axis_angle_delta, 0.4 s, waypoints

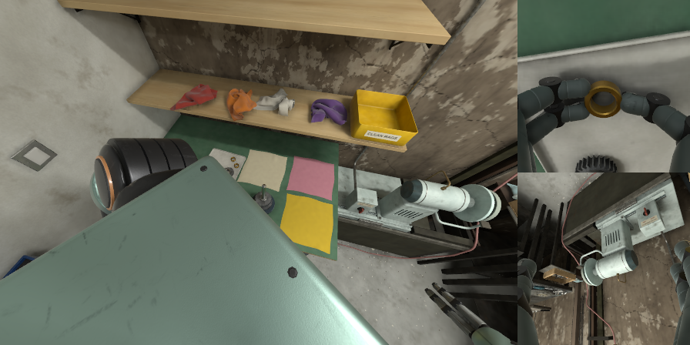R 417 -328 1162, 57 1 -82, 0 100 1, 126, tips 0 -75 146, 12 74 147, -12 74 147. L 127 518 783, 0 0 -100, -30 95 0, 24, tips 0 22 129, 12 -19 130, -12 -19 130. Base. Head 49 57. Camera 97 52 1689, 36 41 -84, 75 -66 0

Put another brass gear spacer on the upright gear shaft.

right position: 0.0 0.1 0.0; thumb: 0.0 0.0 0.0; index: 0.0 0.0 0.0; middle: 0.0 0.0 0.0
left position: 0.0 0.1 1.1; gripper: 0.9; thumb: 0.0 -0.5 -0.1; index: 0.0 0.5 -0.1; middle: 0.0 0.4 -0.1
base: 0.0 0.0 0.0
head: -0.1 0.0
